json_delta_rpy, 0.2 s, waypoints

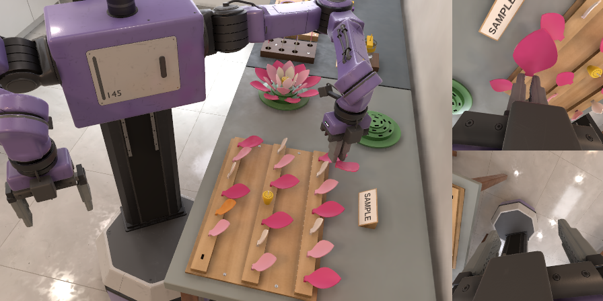R 421 -212 234, 0 0 -100, 0 -100 0, 94. L 393 406 135, 0 -1 -100, -8 -100 1, 11. Base. Camera 956 -93 840, -66 25 -70, 35 94 1

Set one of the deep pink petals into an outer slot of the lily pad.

{"right": {"position": {"x": 0.0, "y": -0.2, "z": 0.0}, "rotation": {"roll": -0.1, "pitch": 0.0, "yaw": 0.0}}, "left": {"position": {"x": -34.4, "y": 74.5, "z": -1.7}, "rotation": {"roll": 0.6, "pitch": 0.1, "yaw": -6.2}, "grip": 0.08}}
